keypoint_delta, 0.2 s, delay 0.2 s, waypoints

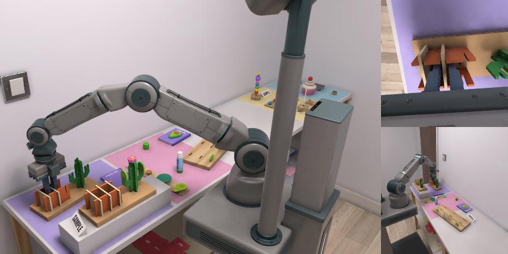R -455 763 1028, 0 100 0, 58 0 82, 14. Base. Camera 831, 1 45 90, 100 -2 0

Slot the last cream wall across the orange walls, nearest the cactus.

R544447516489501495510501506 B500500500
